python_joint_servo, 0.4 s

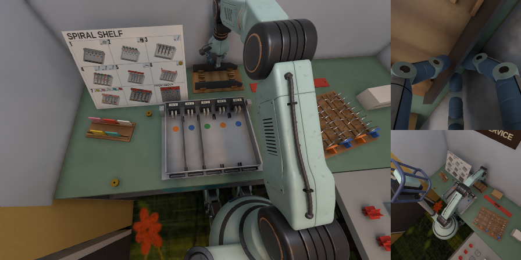R joints -4 46 54 -2 64 5, 651 49 53, 8 0 -100, 100 -1 8, 17, tips 0 -16 147, 14 8 147, -15 9 146. Torso joints 174. Base. Camera 40 205 602, 42 -4 -90, -9 -100 0
arm.servo_j([-0.078, 0.802, 0.948, -0.029, 1.119, 0.095])
arm.gripper.move(0.017)
arm.move_thumb(0.000, -0.016, 0.147)
arm.move_index(0.014, 0.008, 0.147)
arm.move_middle(-0.015, 0.009, 0.146)
torso.move(0.174)
base.move(0.000, 0.000, 0.000)

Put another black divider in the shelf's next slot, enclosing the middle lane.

arm.gripper.move(0.003)
arm.move_thumb(0.000, -0.009, 0.147)
arm.move_index(0.007, 0.004, 0.147)
arm.move_middle(-0.010, 0.006, 0.146)
